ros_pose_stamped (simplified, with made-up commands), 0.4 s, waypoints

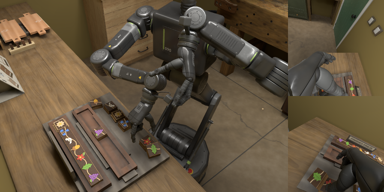R 450 113 133, 7 24 -97, 96 -28 0, 56, tips 15 -2 124, 15 95 126, 6 43 74, -10 40 66, -21 39 59. L 453 206 437, 68 -42 -60, -18 -89 42, 96, tips 15 12 123, 21 -106 124, 4 -106 125, -13 -107 122, -28 -104 102. Base. Camera 918 525 942, -55 -47 -69, -64 77 -2
right_pose: {position: {x: 0.4504, y: 0.1134, z: 0.1330}, orientation: {x: -0.793, y: -0.596, z: -0.099, w: 0.076}}
right_gripper: {position: 0.0558}
right_thumb: {thumb_x: 0.0150, thumb_y: -0.0017, thumb_z: 0.1241}
right_index: {index_x: 0.0150, index_y: 0.0947, index_z: 0.1256}
right_middle: {middle_x: 0.0063, middle_y: 0.0435, middle_z: 0.0743}
right_ring: {ring_x: -0.0096, ring_y: 0.0398, ring_z: 0.0658}
right_little: {little_x: -0.0209, little_y: 0.0390, little_z: 0.0594}
left_pose: {position: {x: 0.4529, y: 0.2059, z: 0.4365}, orientation: {x: 0.895, y: -0.001, z: 0.378, w: 0.236}}
left_gripper: {position: 0.0960}
left_thumb: {thumb_x: 0.0150, thumb_y: 0.0120, thumb_z: 0.1231}
left_index: {index_x: 0.0211, index_y: -0.1057, index_z: 0.1242}
left_middle: {middle_x: 0.0040, middle_y: -0.1062, middle_z: 0.1253}
left_ring: {ring_x: -0.0126, ring_y: -0.1069, ring_z: 0.1215}
left_little: {little_x: -0.0281, little_y: -0.1044, little_z: 0.1022}
base: {forward: 0.0000, left: 0.0000, turn_left: 0.000}

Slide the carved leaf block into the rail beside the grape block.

right_pose: {position: {x: 0.4449, y: 0.1587, z: 0.1162}, orientation: {x: -0.891, y: -0.445, z: -0.079, w: 0.039}}
right_thumb: {thumb_x: 0.0151, thumb_y: -0.0016, thumb_z: 0.1241}
right_index: {index_x: 0.0151, index_y: 0.0949, index_z: 0.1256}
right_middle: {middle_x: 0.0063, middle_y: 0.0435, middle_z: 0.0744}
right_ring: {ring_x: -0.0097, ring_y: 0.0398, ring_z: 0.0657}
right_little: {little_x: -0.0211, little_y: 0.0390, little_z: 0.0589}
left_pose: {position: {x: 0.4529, y: 0.2062, z: 0.4365}, orientation: {x: 0.895, y: -0.001, z: 0.378, w: 0.236}}
base: {forward: -0.0001, left: 0.0001, turn_left: 0.000}
